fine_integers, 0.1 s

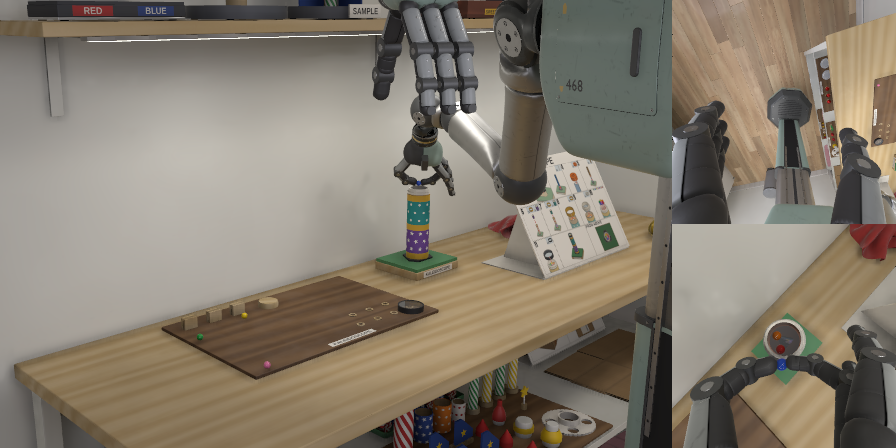R -66 -853 226, -21 -50 -84, -92 39 0, 8, tips 0 -16 128, 23 78 145, 0 9 131, -23 78 145. L 476 99 552, 0 0 -100, 0 -100 0, 126, tips 0 76 145, 23 -74 147, 0 -74 147, -23 -74 147. Base. Camera 894 872 634, -38 -89 -25, -92 39 0
-6571,-85330,22564,14470,-21973,4273,766,0,-1603,12839,2303,7758,14524,0,933,13062,-2303,7780,14528,47552,9941,55247,-31402,3,31,12610,0,7573,14486,2303,-7403,14656,0,-7403,14656,-2303,-7403,14656,0,0,0

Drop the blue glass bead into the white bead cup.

-7743,-86182,22160,14472,-21974,4273,0,0,-1238,12641,2303,7751,14530,0,422,12746,-2303,7771,14535,47543,9929,55252,-31398,3,30,12610,0,7574,14486,2303,-7403,14656,0,-7403,14656,-2303,-7403,14656,-2,-3,2
